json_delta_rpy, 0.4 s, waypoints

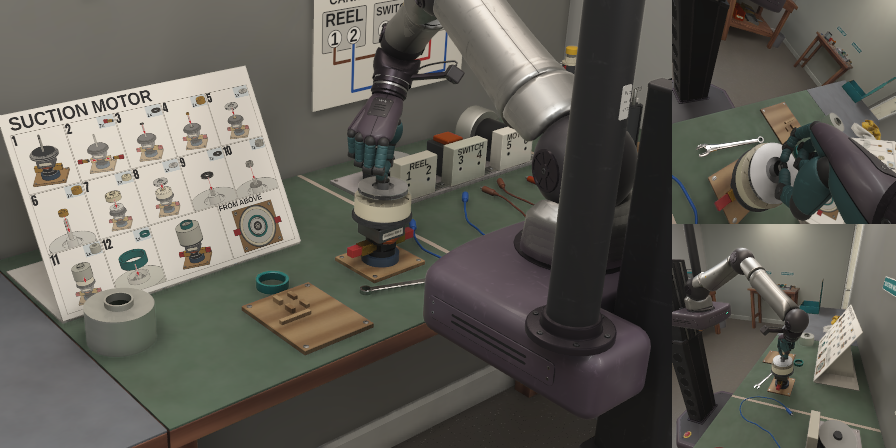R 570 -151 154, 0 0 -100, -46 89 0, 0, tips 15 35 107, 22 57 108, 6 44 72, -10 41 64, -22 40 58. Base. Camera -594 898 808, 70 -57 -43, -63 -78 2

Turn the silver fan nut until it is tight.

{"arm": {"position": {"x": 0.0, "y": -0.2, "z": -0.5}, "grip": 0.01, "thumb": {"thumb_x": 4.0, "thumb_y": -1.3, "thumb_z": -0.4}, "index": {"index_x": -3.6, "index_y": 2.0, "index_z": -0.2}, "middle": {"middle_x": 0.0, "middle_y": 0.0, "middle_z": -0.3}, "ring": {"ring_x": 0.0, "ring_y": 0.0, "ring_z": -0.8}, "little": {"little_x": 0.2, "little_y": 0.0, "little_z": -0.4}}, "base": {"forward": 0.0, "left": -0.1, "turn_left": 0.0}}
